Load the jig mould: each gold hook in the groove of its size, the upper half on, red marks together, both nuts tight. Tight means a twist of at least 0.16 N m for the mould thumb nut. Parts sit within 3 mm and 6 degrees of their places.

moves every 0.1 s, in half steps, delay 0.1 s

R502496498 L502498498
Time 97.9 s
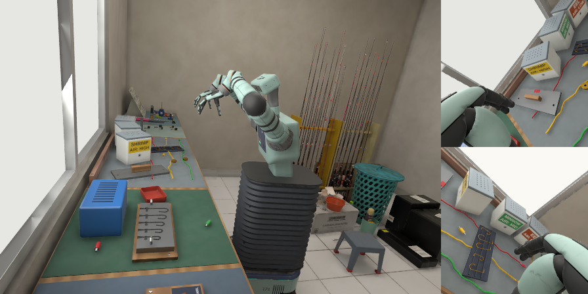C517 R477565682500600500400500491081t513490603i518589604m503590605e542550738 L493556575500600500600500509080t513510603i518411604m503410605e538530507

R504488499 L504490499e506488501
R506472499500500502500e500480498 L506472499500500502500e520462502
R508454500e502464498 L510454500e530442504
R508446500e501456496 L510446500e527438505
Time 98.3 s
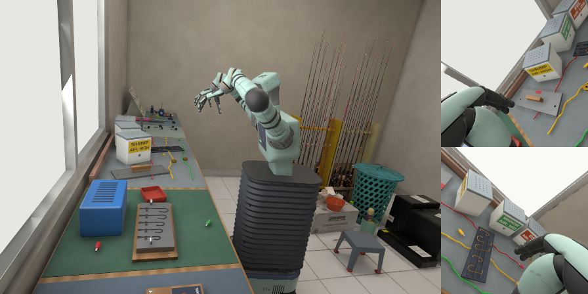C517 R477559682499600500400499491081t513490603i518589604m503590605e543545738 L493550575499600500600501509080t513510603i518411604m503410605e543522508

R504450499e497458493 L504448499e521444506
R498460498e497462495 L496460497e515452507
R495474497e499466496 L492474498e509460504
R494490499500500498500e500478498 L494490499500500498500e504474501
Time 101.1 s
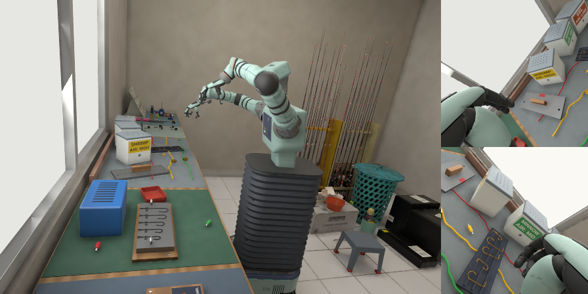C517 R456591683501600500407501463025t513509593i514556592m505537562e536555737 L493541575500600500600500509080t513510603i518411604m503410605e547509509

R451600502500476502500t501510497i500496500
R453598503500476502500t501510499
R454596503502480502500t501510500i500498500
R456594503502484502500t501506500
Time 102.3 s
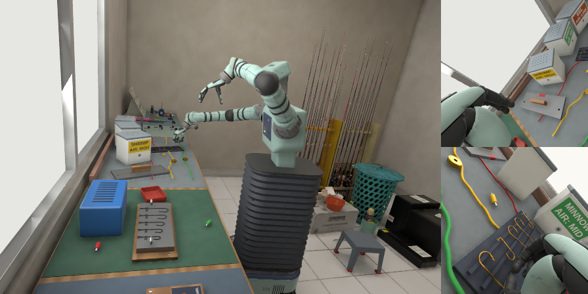C517 R440632685500600500417500444000t515531588i516546588m505536561e526580726 L493541575500600500600500509080t513510603i518411604m503410605e547509509

hold
hold
R504494499t500499501
R504492499
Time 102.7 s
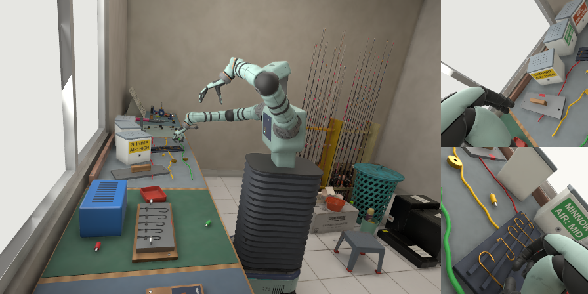C517 R440632685500600500417500444005t514527590i515552591m505536562e527580726 L493541575500600500600500509080t513510603i518411604m503410605e547509509

hold
hold
R502498498
R503510496500502500500
R505524497500504500500
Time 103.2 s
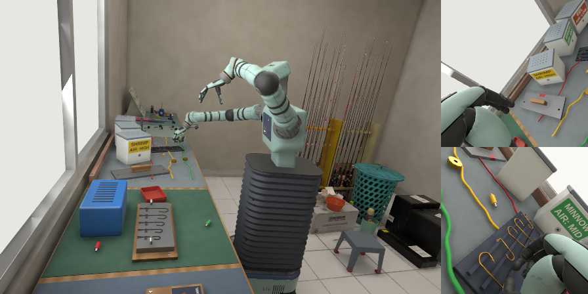C517 R440632685500600500417500444005t514527591i515552591m505536562e527581726 L493541575500600500600500509080t513510603i518411604m503410605e547509509

R505526497500504500500
R505524497
R503518496
R502510498
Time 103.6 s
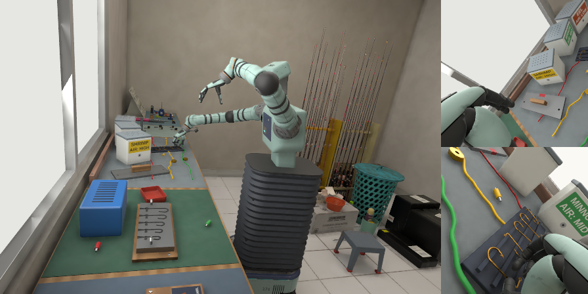C517 R441639684500600500416500446005t514527591i515552591m505536562e527584725 L493541575500600500600500509080t513510603i518411604m503410605e547509509

hold
hold
hold
R502498498t500505500i500496501
hold
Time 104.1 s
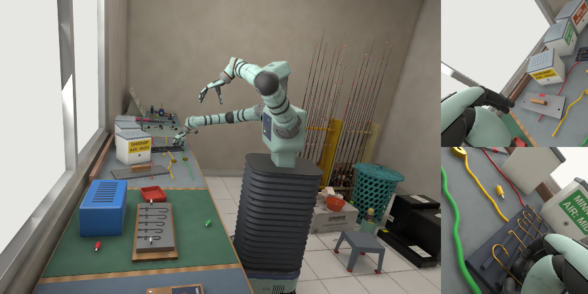C517 R441640684500600500416500446004t515528591i515552591m505536562e527584724 L493541575500600500600500509080t513510603i518411604m503410605e547509509

Rt500505500i500495501
Rt500503500i501495500
Rt500502500i501494499
Rt500503500i501495499
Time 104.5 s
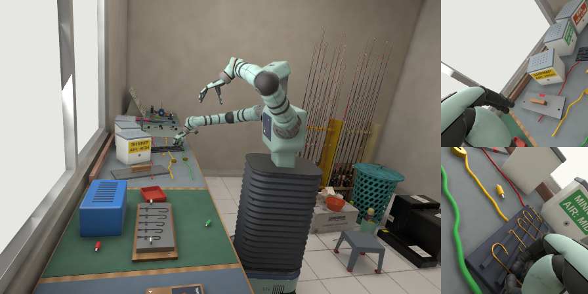C517 R441640684500600500416500446000t515532591i516546592m505536562e527584724 L493541575500600500600500509080t513510603i518411604m503410605e547509509

R502492500t500501500i500498500
R502488500t500501498i500498498m500500499
R502484498t501503497i501497497m500500497
R502480498
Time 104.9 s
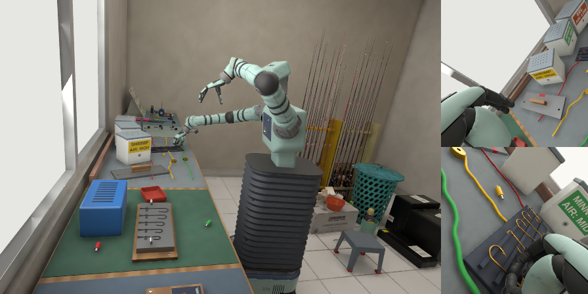C517 R441638684500600500416500446000t515533590i516544591m505536561e527583725 L493541575500600500600500509080t513510603i518411604m503410605e547509509

R502480498i500497499m500500497
Rt500503499m500500497
hold
Rm500500497
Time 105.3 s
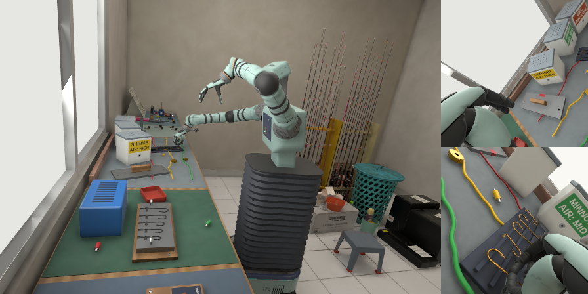C517 R441636684500600500416500446000t515533590i516544592m505537558e527582725 L493541575500600500600500509080t513510603i518411604m503410605e547509509

hold
R502490498
R502476498i501497498m500501498
R502456500
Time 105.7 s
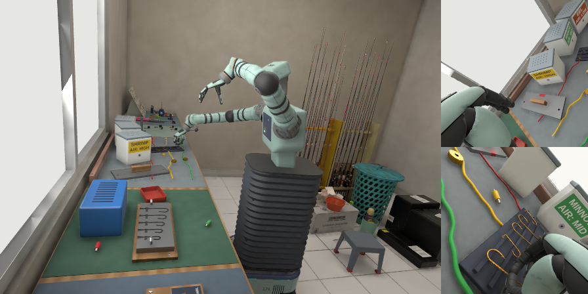C517 R441634684500600500416500446000t515533590i516544592m505537555e527581726 L493541575500600500600500509080t513510603i518411604m503410605e547509509

R502436500
R509416504500502500500
R520396512
R536392524500502500500
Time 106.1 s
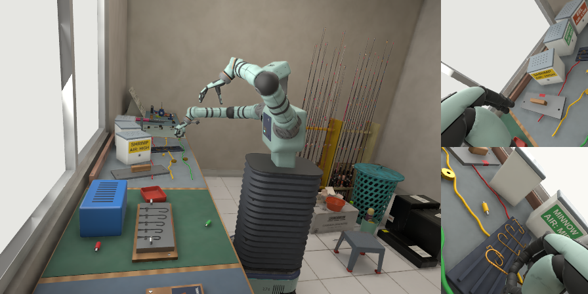C517 R443617686500600500415499447000t515533590i516544592m505538554e528572730 L492541575500600500600500509080t513510603i518411604m503410605e547509509

R556398538500504498500
R570410549500504498500
R579424555
R577438552500502498500
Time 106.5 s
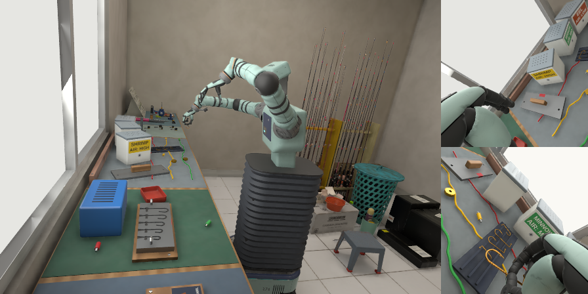C517 R456598696499600500414500449000t515533590i516544592m505538554e542557741 L493541575500600500600500509080t513510603i518411604m503410605e547509509

R568448546
R552460535500502498500
R534472523
R520484512
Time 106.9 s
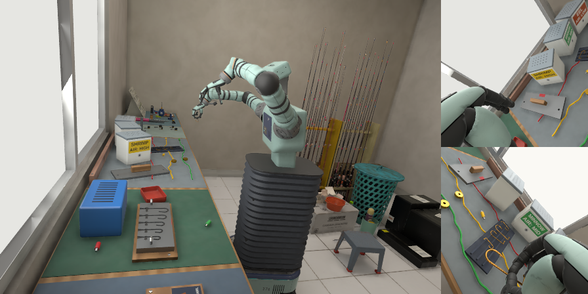C517 R468589704500600501413500450000t515533590i516544592m505538554e555545744 L493541575500600500600500509080t513510603i518411604m503410605e547509509

R509492504
hold
hold
hold
hold
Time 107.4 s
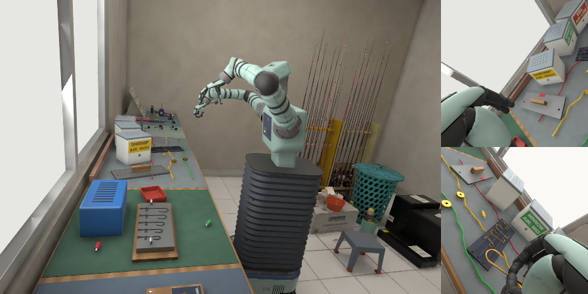C517 R469589704500600501413501450000t515533590i516544592m505538554e556544745 L493541575500600500600500509080t513510603i518411604m503410605e547509509

hold
R502498498
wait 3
Lm500501500
Li498500500m500513500
Li497500500m500540488
Li496500500m501546471
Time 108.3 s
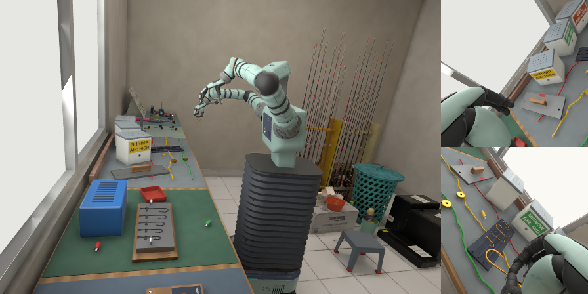C517 R469589705500600501413501450000t515533590i516544592m505538554e556544745 L493541575500600500600500509078t513510603i516411604m503428604e547509509

Li497500500m502535461
Lm502515469
Li499500500
hold
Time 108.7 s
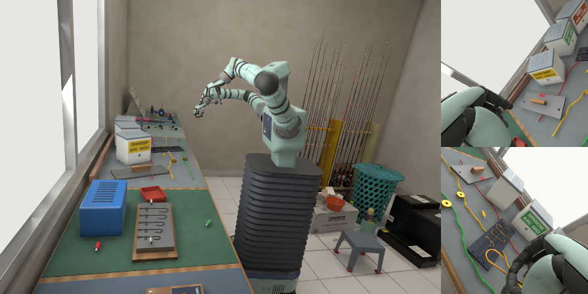C517 R469589705500600501413501450000t515533590i516544592m505538554e556544745 L493541575500600500600500509061t513511603i513411604m505463564e547509509

hold
L500510478t500495501i500505501
L499526455500504500500t500491500i500511498
R505496497 L498544430500510500500t500489495i500511495
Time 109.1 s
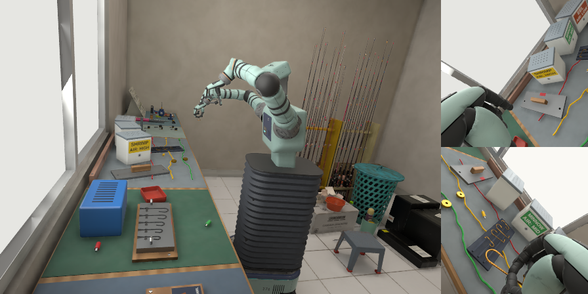C517 R469589705500600500413501450000t515533590i516544592m505538554e556544745 L492544571500600500600500508053t513506604i513418605m505463563e549512505

L495556411502516500500t500487489i500512488
R503496496 L495562401502518500500t500488488i500510489
L494564399500520500500t500489491i500510492
L494564399498520500500t501489495i501510497
